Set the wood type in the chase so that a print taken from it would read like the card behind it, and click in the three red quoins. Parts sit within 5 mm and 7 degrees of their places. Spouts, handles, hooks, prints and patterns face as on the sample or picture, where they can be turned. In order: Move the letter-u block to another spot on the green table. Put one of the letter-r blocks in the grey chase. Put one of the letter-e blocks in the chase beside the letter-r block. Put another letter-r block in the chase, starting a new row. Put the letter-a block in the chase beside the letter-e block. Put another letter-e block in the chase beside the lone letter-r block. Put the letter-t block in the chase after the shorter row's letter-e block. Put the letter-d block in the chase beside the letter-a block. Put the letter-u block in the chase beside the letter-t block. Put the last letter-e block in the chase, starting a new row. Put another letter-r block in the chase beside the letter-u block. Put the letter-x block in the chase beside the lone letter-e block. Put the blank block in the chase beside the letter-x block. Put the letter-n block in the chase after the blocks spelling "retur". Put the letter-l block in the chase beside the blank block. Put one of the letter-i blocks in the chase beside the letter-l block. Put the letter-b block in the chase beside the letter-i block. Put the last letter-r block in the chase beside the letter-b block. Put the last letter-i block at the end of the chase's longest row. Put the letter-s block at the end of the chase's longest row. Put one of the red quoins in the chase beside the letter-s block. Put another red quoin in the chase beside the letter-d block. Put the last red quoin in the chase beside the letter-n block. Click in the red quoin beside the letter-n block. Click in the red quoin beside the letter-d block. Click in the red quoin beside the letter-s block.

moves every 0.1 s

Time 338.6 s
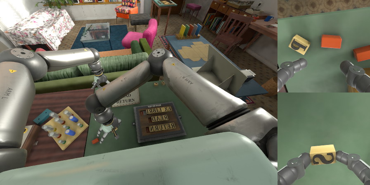C554 R461655293497600499423497436033t500473645i523595635m500524647r477592638e522556326 L431656377497600499600503494048t500533645i523397629m500468646r477404635e414550312 E491554

R532485519498482501500i500496503r500500499e539484516 L509510511
R543491526497475502500e552486516 L504507505
R551494531497470502500r500500499e560485514 L502502501
R554496532497469501500e561486510
R555499532497468501500e557488504
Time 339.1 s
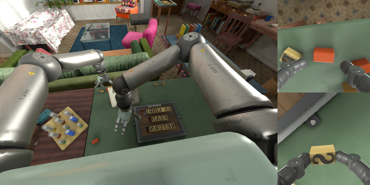C554 R481649305496600493457492410033t500473645i523592638m500523647r477591637e550547333 L433660380497600500600503494048t500533645i523397629m500468646r477404635e420554313 E491554

R553503531496468501500e551489500
R550506531496470500500
R541507525497475500500
R529507518499482500500
R516505509500490499500
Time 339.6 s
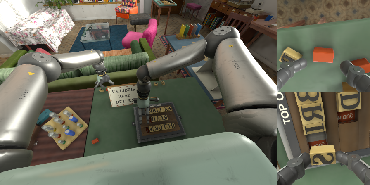C554 R508653322501599486511486402033t500473645i523592638m500523647r477591637e571543332 L433660380497600500600503494048t500533645i523397629m500468646r477404635e419554313 E491554

R505501502500496499500
hold
hold
R500500499
hold
hold
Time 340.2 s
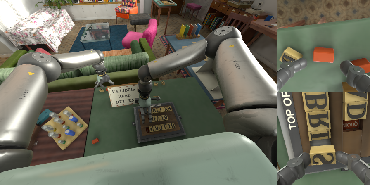C554 R510653323502599486514486402033t500473645i523592638m500523647r477591637e571543333 L433660380497600500600503494048t500533645i523397629m500468646r477404635e419554313 E491554

hold
R499499499 L499499498
L499499497
hold
hold
hold
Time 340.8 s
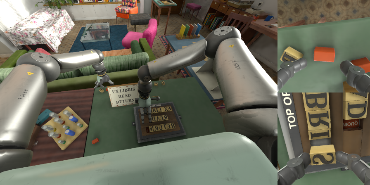C554 R510653323502599486514486402033t500473645i523592638m500523647r477591637e571543333 L432660380497600500600503494048t500533645i523397629m500468646r477404635e419553313 E491554

R500505498 L500502498
R501510497 L500505498t500498500m500501500r500493494
R503510498 L500512499t500495500m500505500
R505507500 L500516499t500492500m500508500
R504504502 L501513498t500495500m500510500
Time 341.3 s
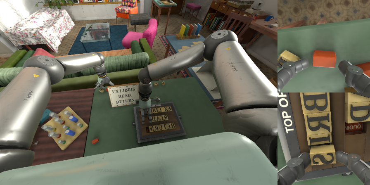C554 R511657323502599486514486402033t500473645i523592638m500523647r477591637e572546333 L432665380497600500600503494040t500530645i523397629m500472646r477399631e421557313 E491554

R502501502500500501500 L501507498t500495500m500504500
R500501500501500501500 L500503498t500498500m500499500
R500502499502500500500t500503499m500496499r500500501 Lt500497499i500502501m500504499r500500499
R501503498505500500500t500501500m500499500r500500501 Li500504503r500502502
R501503497507500501500t500499500m500501500r500499500 Li500504504r500503503
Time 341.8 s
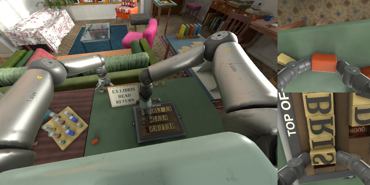C554 R511659324501599488514488402033t500473645i523592638m500524647r477592637e572546333 L433667380497600500600503494034t500526645i523399630m500475646r477400632e421559314 E491554

R501502496507500501500r500499500 L500499498i500506504r500502502
R501501497506500501500t500499500 L500496498i500506505
Rt500498500m500501500 L500487498i500506504r500502501
Rt500496500m500503500 L500476498
Rt500496500m500504500 L501467498500499500500
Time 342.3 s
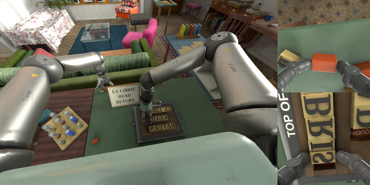C554 R511660323500600498514498401038t500471645i523592638m500526647r477591638e572547333 L433662380497600500600503494034t500527644i523408637m500475646r477406637e419555313 E491554

Ri500504497m500504500r500505497 L503463497500497500500i500501501
Rt500499500i500508494r500508495 L508460493500493500500
Ri500509493r500508494 L512458488499487501500
R500495499r500506495 L517452485499482501500
R501491498i500504497r500504496 L520447483499479501500
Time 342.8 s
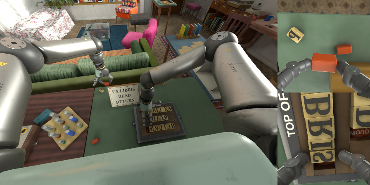C554 R511660323500600498514498401044t500468645i523599632m500530647r477598633e573546333 L437642376496600499599504509034t500527644i523408638m500475646r477409638e414540311 E491554

R501489498r500503497 L521443482499478501500e505463494
R500489499t500499500i500501499m500502500 L522444481499478501500e511456492
R500493499t500498500 L523447481499478501500e516456491
Ri500501499r500501500 L524454481498478501500e519461491
L527474478498477501500e517475494
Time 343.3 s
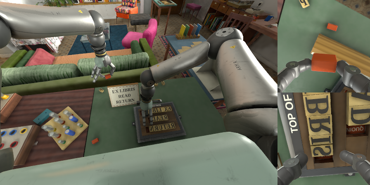C554 R511655323500600498514498401046t500467645i523602630m500531647r477603629e573544333 L449610366494600497585507552034t500527644i523409638m500475646r477409638e417518305 E491554

R501499500 L532497473498477501500e512491499
R503497502 L535518470498477501500e508508506
R506495506 L537530469498478501500
R516489517e518488495 L539535468498478501500
R526480530501500500500e528482491 L540535467499477501500
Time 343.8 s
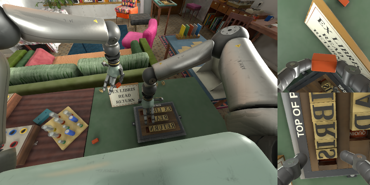C554 R514654325500600497514498401047t500467645i523603629m500532647r477603629e578541331 L467618352494600492559510580034t500527644i523409638m500475646r477409638e422521308 E491554

R529475539e529481489 L540534467499477501500
R524474543501500500500e522483490 L540535467498477501500
R513475544e508485494 L539535467498477500500
R501476544501500500500e494487499 L538535467499477500500
R487479543 L536534469499478500500
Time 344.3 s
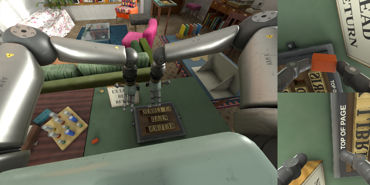C554 R524639351499600499515499401047t500467645i523603629m500532647r477603629e585532327 L491639333497599488515513598034t500527644i523409638m500475646r477409638e429538314 E491554

R477481542 L534534469499479500500
R469483539502500499500 L528529474499482500500
R465486534 L521521481499487500500
R474491521 L511511490500493499500
R485495510 L503504496
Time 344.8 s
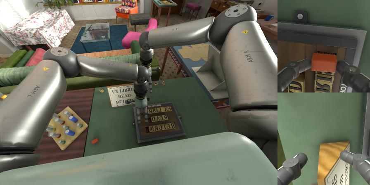C554 R511632370500600500515500401047t500467645i523603629m500532647r477603629e567530331 L505653321501599486487514598034t500527644i523409638m500475646r477409638e438551316 E491554

R494498503 L500500498
hold
hold
hold
hold
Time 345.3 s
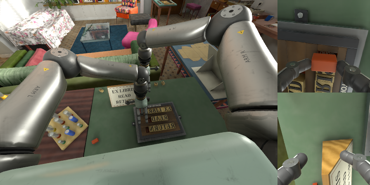C554 R509631371500600501515501401047t500467645i523603629m500532647r477603629e565530331 L505653321502599486487514598034t500527644i523409638m500475646r477409638e437552316 E491554

hold
hold
L498499499
hold
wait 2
L502504500499500500500
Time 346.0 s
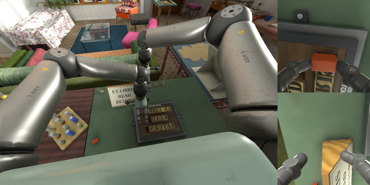C554 R509631371500600501515501401047t500467645i523603629m500532647r477603629e566530331 L505653321502599486487514598034t500527644i523409638m500475646r477409638e437552316 E491554

L504509501499501500500
L505508500
L505505500
L503504500
L500503500
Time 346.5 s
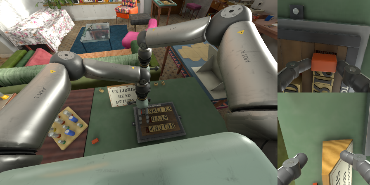C554 R509631371500600501515501401047t500467645i523603629m500532647r477603629e565530331 L507657322502599485487515598034t500527644i523409638m500475646r477409638e440554316 E491554

L499502500
L499501500
L499501500501500500500
L499501499503500501500t500498500r500496497
L499503498505500501500t500499500m500502500r500499499
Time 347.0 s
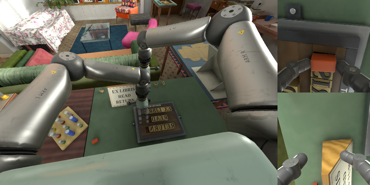C554 R509631372500600501515501401047t500467645i523603629m500532647r477603629e566530331 L507659322501599487487513598034t500526644i523409638m500475646r477409638e441555316 E491554

L500504497507500501500t500501500m500501500r500499500
L499503497507500501500m500499500
L499501497506500501500t500502500r500499499
Lt500502500m500499500
Lt500504500m500498499
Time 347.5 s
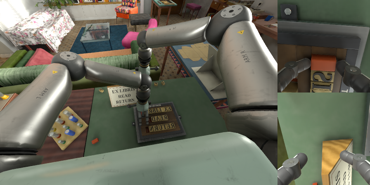C554 R509631372500600501515501401047t500467645i523603629m500532647r477603629e565530331 L507660321500600497487503599036t500527644i523409638m500473647r477409638e441555316 E491554

Lt500505500m500498500
hold
Lt500504500m500499500
L500499498
L500495498
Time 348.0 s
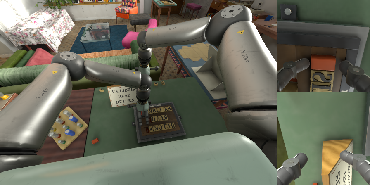C554 R509631371500600501515501401047t500467645i523603629m500532647r477603629e565530331 L507660321500600497487503599043t500532644i523409638m500471646r477409638e441555316 E491554

L499490499t500500501i500498499r500498499
L497486501500501500500i500494495m500499500r500493495
L495483504500502500500t500501500i500492494m500497500r500492494
L486478512500506499500t500501500i500492494r500494495
L476473520500510498500r500495496e477475497
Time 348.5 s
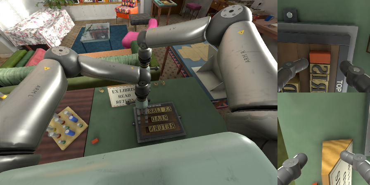C554 R509631371500600501515501401047t500467645i523603629m500532647r477603629e565530331 L505654323500600497490503599045t500533645i523402633m500470646r477402634e438549316 E491554

L468468527500513498500i500498498r500496496e471470495
L464465530500515498500i500499499
L463462532500516498500i500497498
L463463532500516498500
L463462533500516499500i500498498
